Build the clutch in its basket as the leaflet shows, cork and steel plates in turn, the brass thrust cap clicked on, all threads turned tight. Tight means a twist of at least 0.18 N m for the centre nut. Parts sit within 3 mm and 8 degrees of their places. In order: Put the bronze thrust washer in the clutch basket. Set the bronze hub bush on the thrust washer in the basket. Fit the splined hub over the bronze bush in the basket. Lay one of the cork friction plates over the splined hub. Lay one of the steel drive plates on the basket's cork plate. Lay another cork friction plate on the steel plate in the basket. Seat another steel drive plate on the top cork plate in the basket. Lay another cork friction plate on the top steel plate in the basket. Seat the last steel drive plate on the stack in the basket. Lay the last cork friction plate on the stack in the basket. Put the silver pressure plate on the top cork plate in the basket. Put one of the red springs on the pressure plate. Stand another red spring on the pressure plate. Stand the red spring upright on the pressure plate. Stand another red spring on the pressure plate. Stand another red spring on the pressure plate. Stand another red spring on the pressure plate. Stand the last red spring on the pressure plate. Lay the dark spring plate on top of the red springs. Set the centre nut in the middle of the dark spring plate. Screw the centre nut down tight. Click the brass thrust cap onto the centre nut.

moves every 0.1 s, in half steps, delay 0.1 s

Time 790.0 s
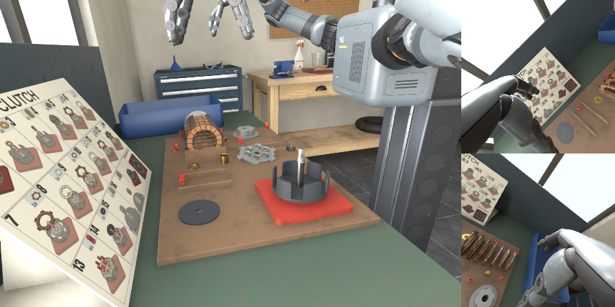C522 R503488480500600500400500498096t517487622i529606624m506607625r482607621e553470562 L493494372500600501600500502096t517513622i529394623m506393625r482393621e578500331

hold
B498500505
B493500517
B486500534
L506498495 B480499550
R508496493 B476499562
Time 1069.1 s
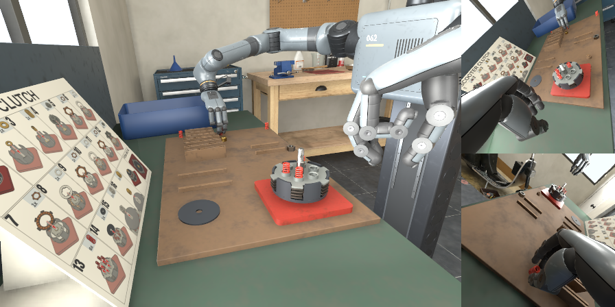C522 R488567478500600500529500404016t516530624i525563625m506563625r487540566e546496551 L547530322500600500583500444019t517471624i525435625m506436625r487460567e648501329

Rt500505500i500495500m500495500
Rt500504500i500495500m500495500
Rt501502500i500497500m500495500
Rm500499500
Rt501506498i500498499m500499499
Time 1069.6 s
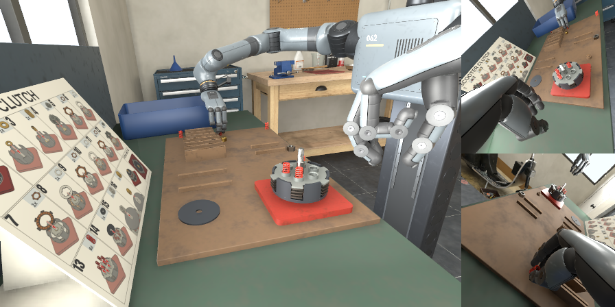C522 R488567478500600500529500404006t516534624i524557625m506556625r487540566e546496551 L547530322500600500583500444019t517471624i525435625m506436625r487460567e648501329

Rt501511497i500495498m500497498r500500497
Rt501513496i500494498m500495498
R500496500m500495498r500500497
R501474498i499493498r500500497
R504452491m500495497r500500497
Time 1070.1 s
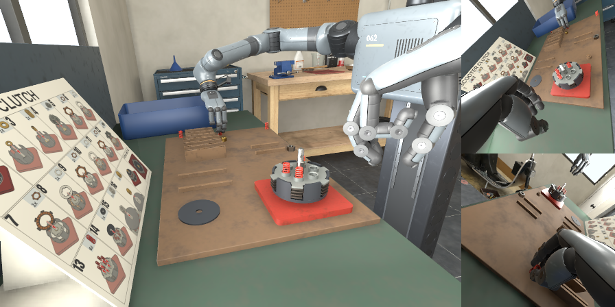C522 R488567478501600500529500404004t516536623i524557625m506556625r487541563e546496551 L547530322500600500583500444019t517471624i525435625m506436625r487460567e648501329

R518450456500506500500r500500497
R532460419500514500500
R540472395500518500500m500495498r500501497e488490486
R542480386500518500500e481494478
R543484384499518502500e473498467
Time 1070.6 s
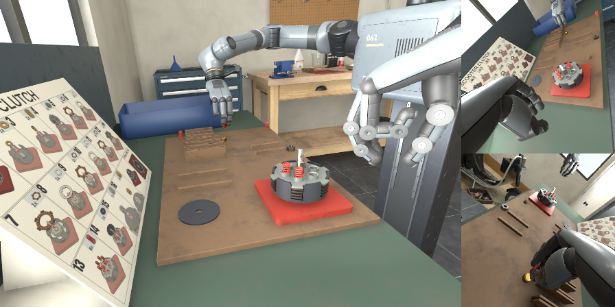C522 R495556460500600500519500402004t516536623i524557625m506556624r487541559e546492550 L547530322500600500583500444019t517471624i525435625m506436625r487460567e648501329

R543484384499518502500r500501498e472502464
R543484384499518502500e468504456
R544482385499520502500e466500446
R544484385500520500500
R543484384497518500500
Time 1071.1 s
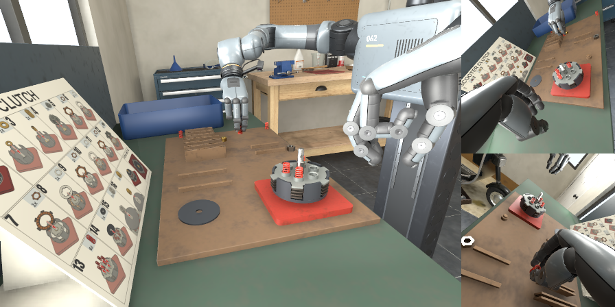C522 R507552429500600501501501400004t516536623i524557625m506556624r486542556e537492538 L547530322500600500583500444019t517471624i525435625m506436625r487460567e648502329

R543484384497518500500
R543484384499520502500
R543484384499520502500
R543484384499518502500e480502397
R542484386500518500500e488496393
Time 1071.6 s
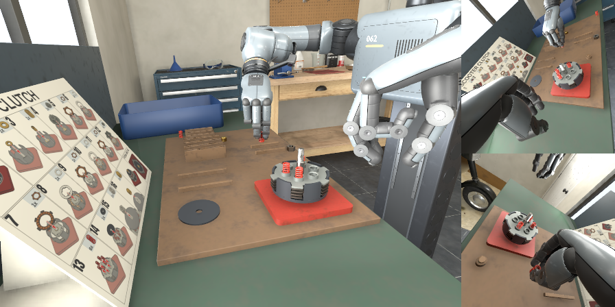C522 R519547398500600500484500401004t516536623i524557625m506556624r486542556e529495516 L547530322500600500583500444019t517471624i525435625m506436625r487460567e648502329

R540486387499520502500
R534496403499518502500
R527504422499514502500
R514520458
R502528487
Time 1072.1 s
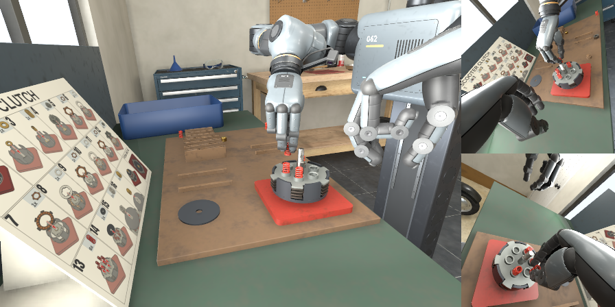C522 R529546373499600501470500405003t516536623i524557625m506556624r486542556e529495489 L547530321500600500583500444019t517471624i525435625m506436625r487460567e648502329

R500524500
hold
hold
Rt501508498i500495498m500497499r500501500
Rt501509497i500494498m500496498
